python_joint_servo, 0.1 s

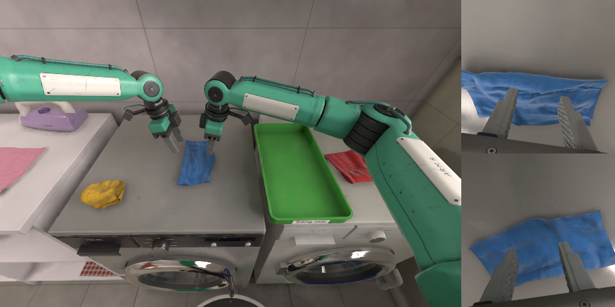R joints 86 13 -83 86 88 -85 -14, 602 66 83, 1 19 -98, -100 7 0, 46. L joints 115 38 -124 98 117 -62 -47, 610 183 83, -1 -21 -98, 100 -7 0, 46. Torso joints 568. Base. Head 0 45. Camera 138 2 511, 71 0 -71, 0 -100 0
right.servo_j([1.504, 0.225, -1.449, 1.495, 1.542, -1.482, -0.239])
right.gripper.move(0.046)
left.servo_j([2.012, 0.664, -2.166, 1.703, 2.044, -1.084, -0.823])
left.gripper.move(0.046)
torso.move(0.568)
base.move(0.000, 0.000, 0.000)
head.move(-0.001, 0.784)

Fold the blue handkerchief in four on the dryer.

right.servo_j([1.490, 0.216, -1.441, 1.451, 1.557, -1.477, -0.401])
left.servo_j([2.011, 0.674, -2.167, 1.750, 2.006, -1.038, -0.650])
